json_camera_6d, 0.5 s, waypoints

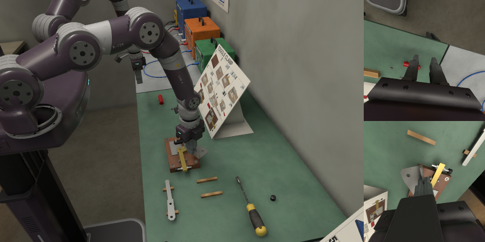R 36 106 982, 7 80 59, -77 42 -49, 3. L -221 -215 1368, 5 81 59, -26 -56 79, 29. Base. Camera 758, -6 -80 -59
{"right": {"position": [0.036, 0.106, 0.982], "rotation": [0.639, 0.420, -0.644, -0.766, 0.420, -0.487], "gripper": 0.003}, "left": {"position": [-0.221, -0.215, 1.368], "rotation": [-0.964, 0.194, -0.182, -0.261, -0.560, 0.786], "gripper": 0.029}, "base": [0.000, 0.000, 0.000]}

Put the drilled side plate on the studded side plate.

{"right": {"position": [-0.038, 0.075, 1.047], "rotation": [0.183, 0.579, -0.795, -0.981, 0.159, -0.109], "gripper": 0.000}, "left": {"position": [-0.221, -0.215, 1.368], "rotation": [-0.964, 0.195, -0.182, -0.261, -0.560, 0.786], "gripper": 0.029}, "base": [0.000, 0.000, 0.000]}
